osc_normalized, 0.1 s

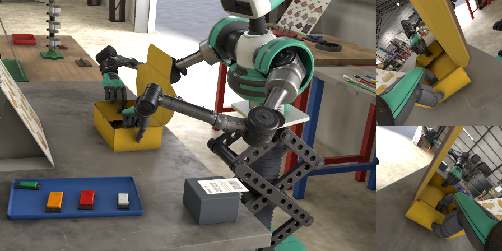R 543 -90 62, 0 24 -97, -3 97 24, 34, tips 15 23 124, 23 71 125, 7 71 125, -10 40 63, -21 39 57. L 539 141 48, 4 -15 -99, -2 99 -15, 3, tips 15 -37 124, 19 -55 124, 5 -55 125, -10 -43 55, -22 -42 51. Base. Camera 1020 1711 688, -36 -87 -34, -93 35 9

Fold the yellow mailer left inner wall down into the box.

[0.002, -0.011, -0.003, -0.044, -0.001, 0.000, 0.67, 0.000, 0.000, 0.000, 0.000, -0.007, 0.002, 0.000, 0.000, 0.000, 0.000, 0.000, 0.000, 0.000, 0.000, 0.000, 0.000, 0.000, 0.000, 0.000, 0.000, 0.000, 1.00, 0.000, 0.000, 0.000, 0.000, 0.000, 0.000, 0.000, 0.000, 0.000, 0.000, 0.000, 0.000, 0.000, 0.000, 0.000, 0.000, 0.000, 0.000]
